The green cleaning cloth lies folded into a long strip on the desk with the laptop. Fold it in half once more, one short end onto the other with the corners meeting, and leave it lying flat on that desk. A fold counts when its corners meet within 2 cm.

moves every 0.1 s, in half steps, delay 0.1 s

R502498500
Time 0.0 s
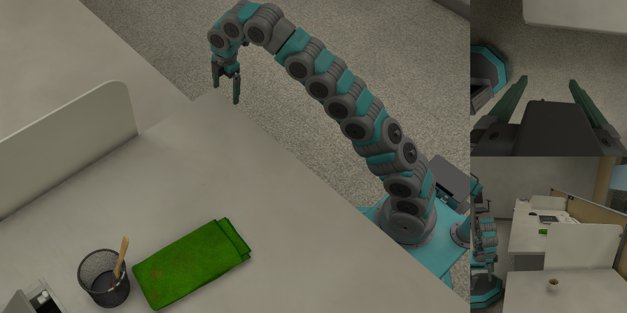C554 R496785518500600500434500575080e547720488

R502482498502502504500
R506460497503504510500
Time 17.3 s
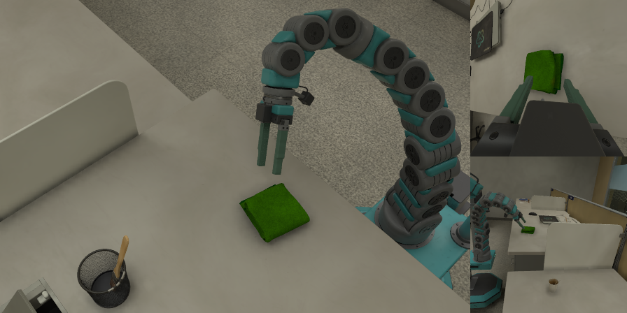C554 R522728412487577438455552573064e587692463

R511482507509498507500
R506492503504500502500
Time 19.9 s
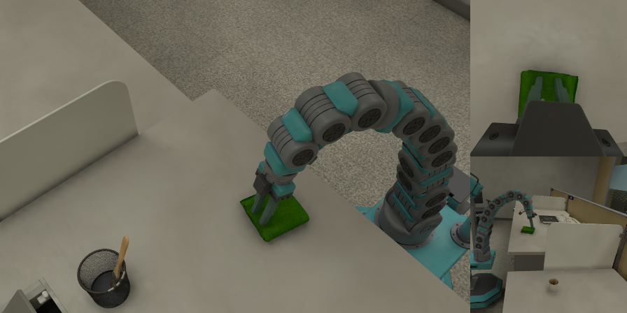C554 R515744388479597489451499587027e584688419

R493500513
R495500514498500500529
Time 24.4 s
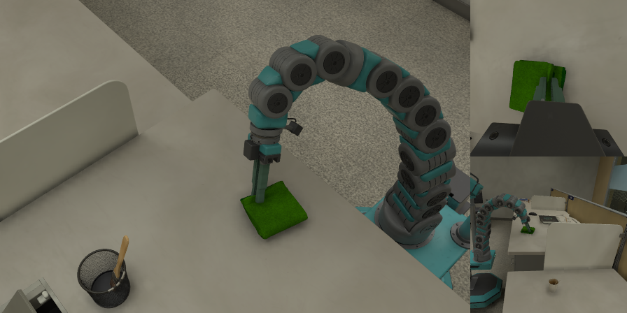C554 R515744399492587451456541580007e578693448

hold
hold
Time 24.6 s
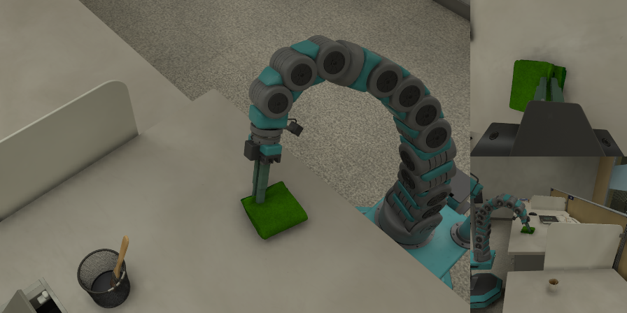C554 R515744399492587451456541580007e578693448

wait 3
R500496500
R500492500496500498500
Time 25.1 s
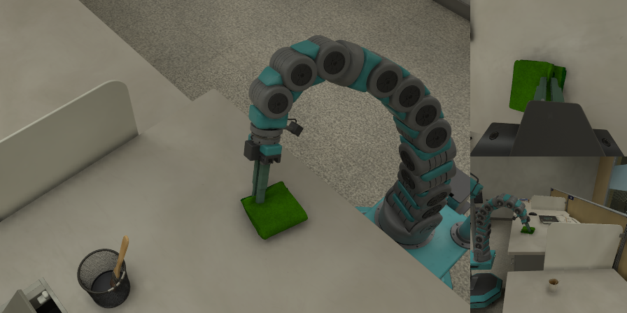C554 R515744399492587451456541580007e578693448

R502486500490500497500
R502480502482500494500
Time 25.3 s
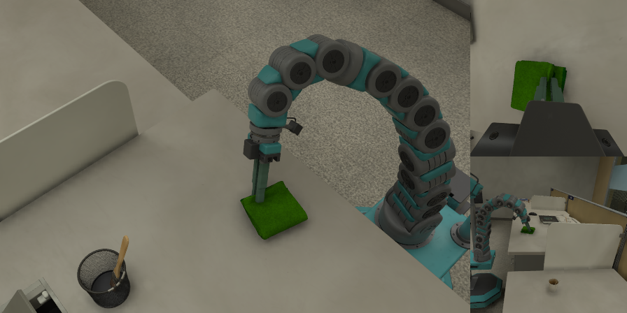C554 R515742399493585448456544578007e577694449

R502474502479500492500
R500476502479500492500
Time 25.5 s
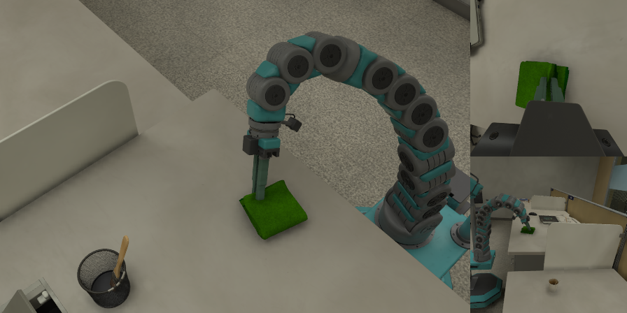C554 R515740399494582443457549576007e577694451

R500478500484500494500
R502486500490500497500
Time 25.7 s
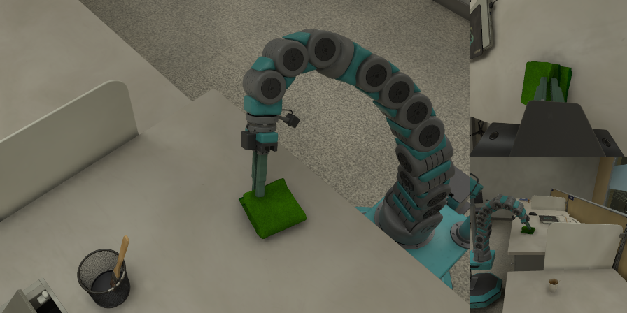C554 R515738399497578438459556572007e574696454

hold
hold
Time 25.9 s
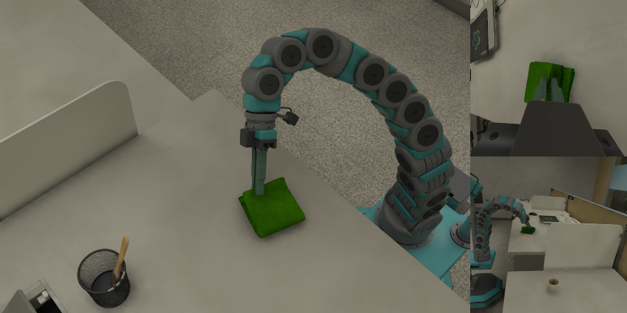C554 R515737399498576435459558570007e574697456

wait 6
R502500504494500497500
R501502508489502493500
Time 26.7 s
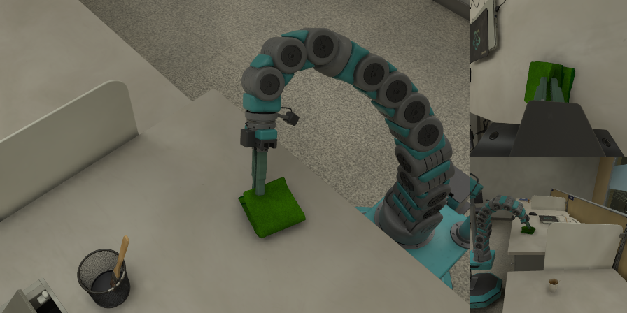C554 R515737399498576435459558570007e573698456

R499508510483504488500
R499512510479506486500
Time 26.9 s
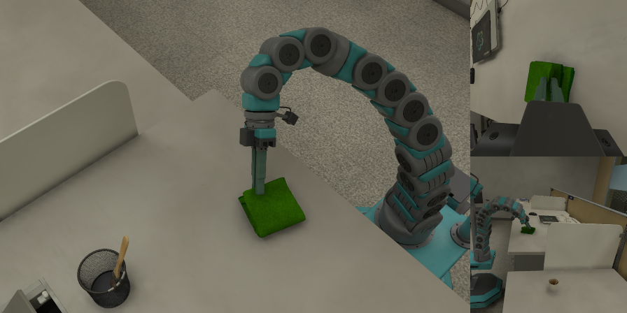C554 R515737400499574433461562568007e573699458

R499514508479506488500
R501514506483504490500
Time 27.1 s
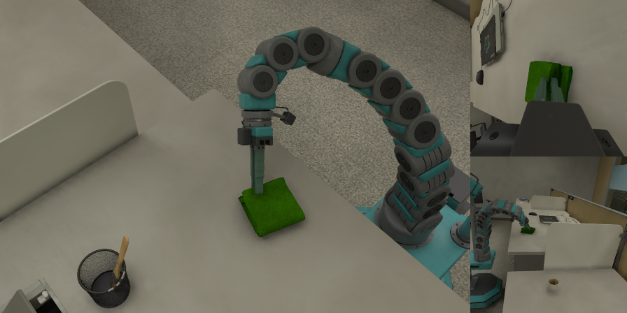C554 R514739401502567426467571563007e571704464

R502514502489504493500
R502512500494502495515
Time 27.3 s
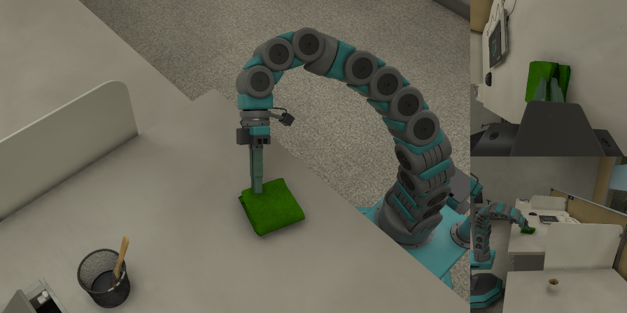C554 R514741402503563422471575559007e571706467

R504502496
R504492496500500498521
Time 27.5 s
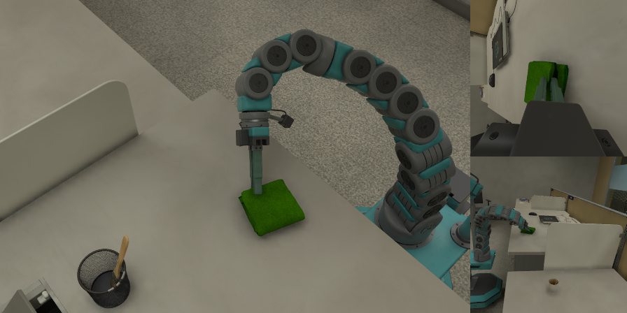C554 R514742402503561421472576558007e571706467

R504488498
R504488500
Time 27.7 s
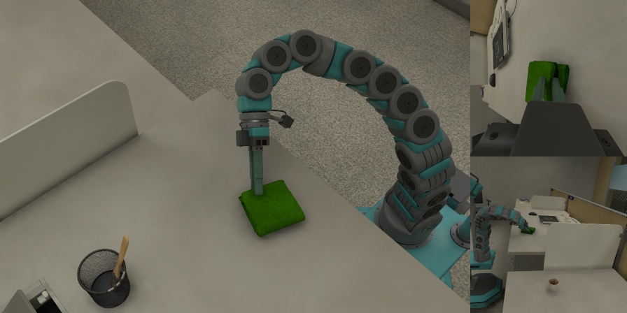C554 R515741402503561421472576558021e571706467

hold
R502496498
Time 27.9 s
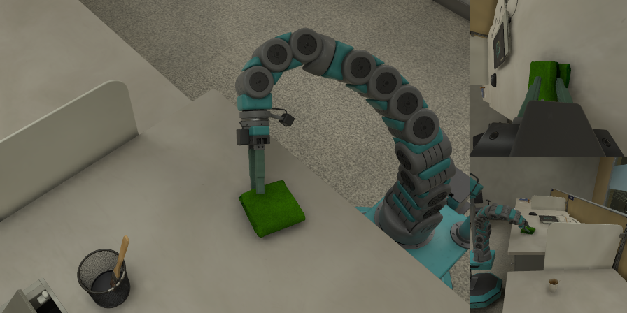C554 R515740402504562421473576558028e571706467

hold
hold
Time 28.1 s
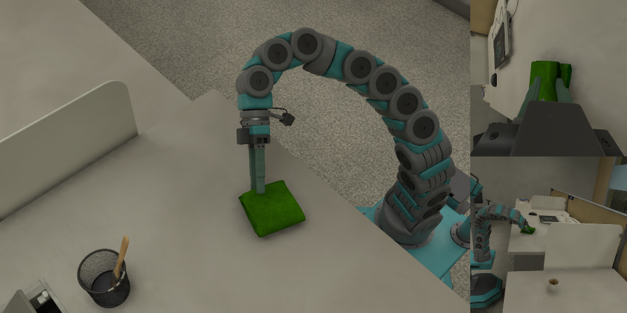C554 R515740401504561421473576558028e571706467

hold
R497496510502500504507
R494490519505500509517
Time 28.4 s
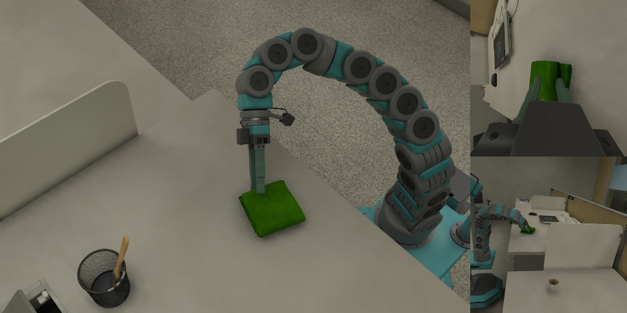C554 R515740402503562421472576558028e571706467

R497482528513498513500
R501476530518498518519
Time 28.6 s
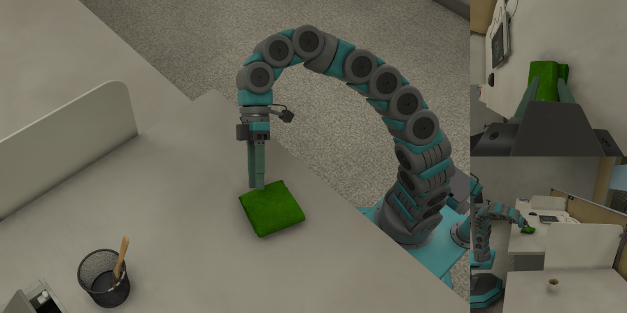C554 R514739404501564423469574560039e571705467

R507470529520498520500
R514468524520498520508
